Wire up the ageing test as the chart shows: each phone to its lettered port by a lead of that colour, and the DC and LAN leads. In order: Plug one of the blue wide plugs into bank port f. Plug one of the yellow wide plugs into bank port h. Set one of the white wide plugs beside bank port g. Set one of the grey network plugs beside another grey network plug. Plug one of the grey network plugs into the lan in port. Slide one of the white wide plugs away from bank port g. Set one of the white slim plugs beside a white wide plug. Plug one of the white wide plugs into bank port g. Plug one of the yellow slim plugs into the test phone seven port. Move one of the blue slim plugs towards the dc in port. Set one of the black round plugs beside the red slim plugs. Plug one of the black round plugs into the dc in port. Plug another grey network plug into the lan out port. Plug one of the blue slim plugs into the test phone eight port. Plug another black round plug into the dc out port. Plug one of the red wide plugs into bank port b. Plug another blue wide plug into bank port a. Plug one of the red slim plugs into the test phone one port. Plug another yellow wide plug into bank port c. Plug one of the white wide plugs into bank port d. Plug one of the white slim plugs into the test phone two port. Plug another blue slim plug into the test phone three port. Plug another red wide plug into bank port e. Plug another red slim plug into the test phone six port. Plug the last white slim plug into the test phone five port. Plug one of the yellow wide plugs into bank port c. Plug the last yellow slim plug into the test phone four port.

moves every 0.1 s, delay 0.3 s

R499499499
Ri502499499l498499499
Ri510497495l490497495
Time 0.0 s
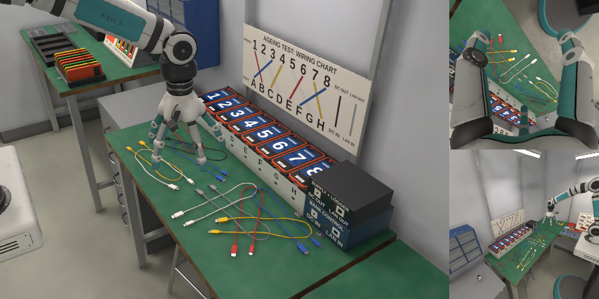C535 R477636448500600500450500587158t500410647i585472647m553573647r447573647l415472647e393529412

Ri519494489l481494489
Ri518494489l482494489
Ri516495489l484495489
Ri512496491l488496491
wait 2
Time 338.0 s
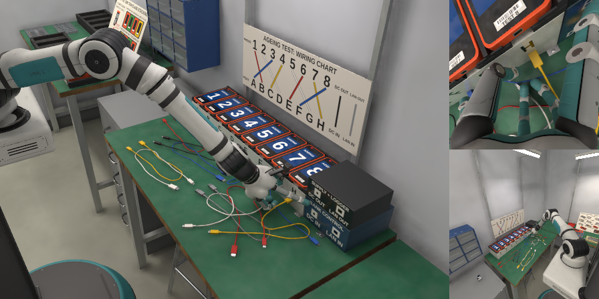C535 R539706484553579531436562453025t500479647i611461630m512517647r489516646l387464629e431589477

R499506497
R499506497
R499506498m501501500r498513504
hold
hold
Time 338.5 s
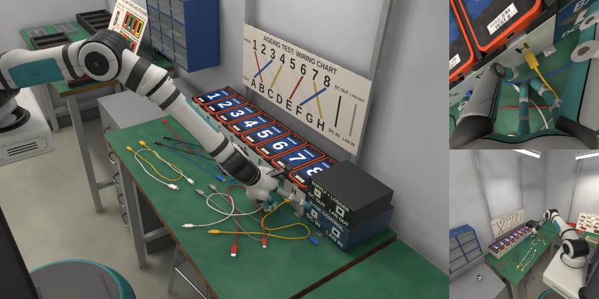C535 R540707483553579531436561454025t500479647i613463629m512517647r487516646l387464629e431590476

hold
R499504500r498514505
R500502499r498515505
R501502498
R502502498
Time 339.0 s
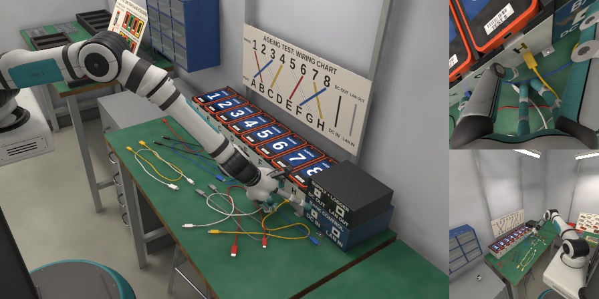C535 R540707482553579531436561454025t500479647i613463629m512517646r487516646l387464629e431590476

R502503499r496510503
R501503499r496508502
R501502499r497507502
R503501498r500498499
R502501498r501495498
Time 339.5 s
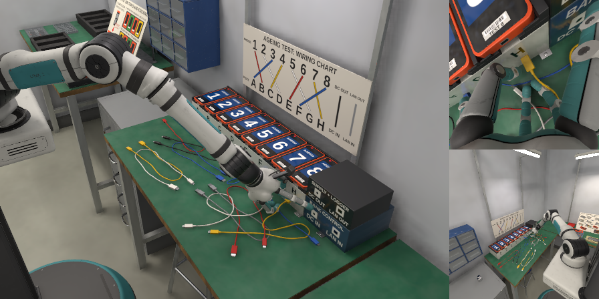C535 R541707481553579531436561454029t500479647i613463629m512517647r491523648l387464629e432591475

R501501498m500499500r501493498
Rr499493498
Rr499494499
R499499500
hold
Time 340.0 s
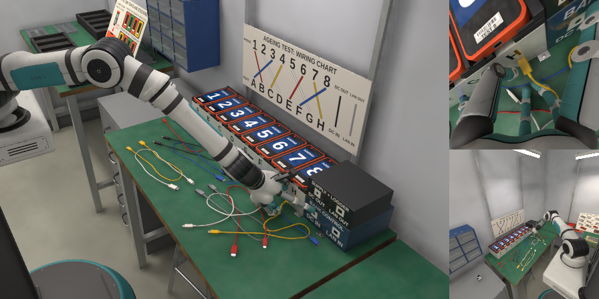C535 R543708480553579531436561454029t500479647i613463629m512517646r488523648l387464629e432593475

Rm501501501
hold
R498498500t500502500m500499501r502498500
R495494500t500504499i499500501m498498499r502497499l501500501
R492491501t500502500i500501500m499498500r501498500l500499500
R490491503499500501500t500501500i500501500r501499500
R490493505498501503500t500503499i499500501m498497499r502497499l501500501
